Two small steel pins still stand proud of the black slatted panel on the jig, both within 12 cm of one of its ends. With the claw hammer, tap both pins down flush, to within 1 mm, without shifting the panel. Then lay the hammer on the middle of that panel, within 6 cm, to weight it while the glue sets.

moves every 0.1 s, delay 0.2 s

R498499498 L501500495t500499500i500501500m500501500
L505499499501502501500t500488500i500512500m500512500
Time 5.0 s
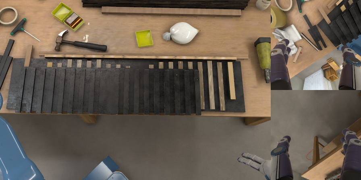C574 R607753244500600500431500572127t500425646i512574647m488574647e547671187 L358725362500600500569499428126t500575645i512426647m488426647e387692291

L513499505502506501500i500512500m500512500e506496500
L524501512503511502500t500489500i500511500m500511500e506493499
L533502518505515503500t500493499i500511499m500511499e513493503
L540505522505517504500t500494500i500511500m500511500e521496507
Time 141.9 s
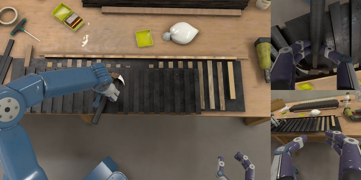C574 R580743256484534593599509514045t500469646i512530646m488530647e553661158 L470774323499600502408499538022t500520646i512480647m488481647e412666284

Lt500504500m500495500
Li500499500
hold
hold
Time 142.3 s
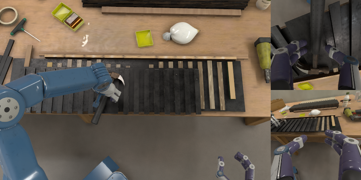C574 R580743256484534593599509514045t500469646i512530646m488530647e553661158 L470774323500600502408499538045t500532645i512469647m488469647e412666284

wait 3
L496497498
L496493498
L495487498499500500500
L495479499498499499500
L496471503496499496500
L496465507493498494500
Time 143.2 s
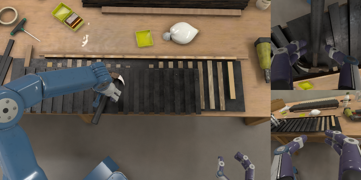C574 R580743256484534593599509514045t500469646i512530646m488530647e553661158 L470772323500600502408499538045t500532645i512469647m488469646e411666283

L495462510491497492500
L495461513490497491500
L495465512491498491500
L496472510493498493500
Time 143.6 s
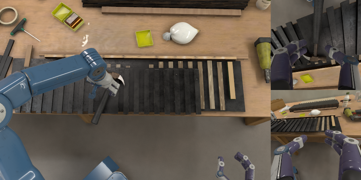C574 R580743256484534593599509514045t500469646i512530646m488530647e553661158 L470758326508599493407510535045t500532645i512469647m488469646e404666281

L496482505496498496500
L497492501498499499500
hold
hold
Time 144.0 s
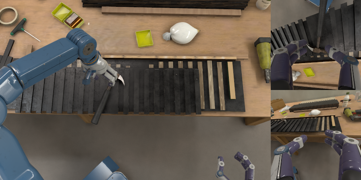C574 R580743256484534593599509514045t500469646i512530646m488530647e553661158 L470747330518597483408523531045t500532645i512469647m488469646e401667281

hold
hold
hold
hold
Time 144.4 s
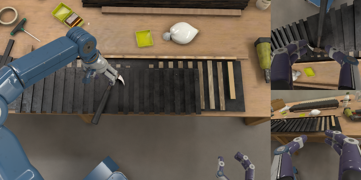C574 R580743256484534593599509514045t500469646i512530646m488530647e553661158 L470746331518597483408523531045t500532645i512469647m488469646e402667281

hold
hold
hold
hold
